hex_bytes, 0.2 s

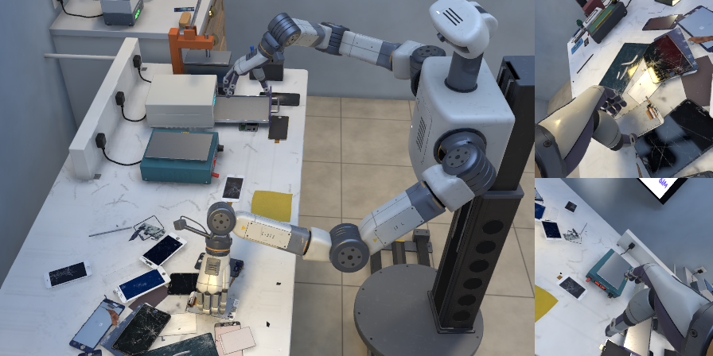R -62 1012 1487, 0 100 0, -100 0 -1, 96, tips 15 -12 123, 21 106 124, 4 106 125, -13 107 122, -28 104 102. L -153 1257 936, 0 100 8, 20 -8 98, 58, tips 15 -10 124, 21 -83 125, 4 -83 125, -12 -84 122, -28 -86 109. Base. Camera 1301, 0 67 74, 100 1 0

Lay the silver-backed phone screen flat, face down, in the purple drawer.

8008008008008008000008008008008008008008008008008008008008008008007FD7FA8D4800800800659800800800800800800800800800800800800800800800800800800
